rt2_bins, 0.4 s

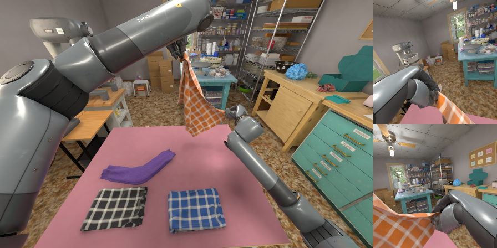R 677 -210 372, 69 36 -62, 65 -68 34, 0, tips 16 47 120, 24 56 124, 6 55 124, -13 50 121. L 699 16 647, 35 -20 -91, -79 -59 -17, 0, tips 16 -50 120, 24 -58 125, 6 -51 123, -13 -50 121. Base. Head 0 37. Camera 137 0 720, 80 0 -60, 0 -100 0

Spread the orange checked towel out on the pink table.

0 134 97 152 103 143 148 255 128 128 128 128 128 128 128 128 128 128 128 128 131 130 120 138 131 104 255 128 128 128 128 128 128 128 129 128 128 128 128 128 128 128 128 128
